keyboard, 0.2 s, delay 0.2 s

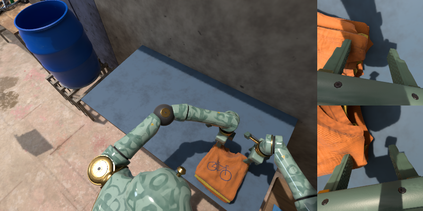R 385 921 245, -10 99 7, 60 1 80, 60. L 268 920 329, 6 100 -6, 60 1 80, 60. Base. Camera 1020, -7 85 52, 100 8 0

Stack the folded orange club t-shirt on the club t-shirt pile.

R> d7 r9 w9 z10 L> d7 r8 w10 z11
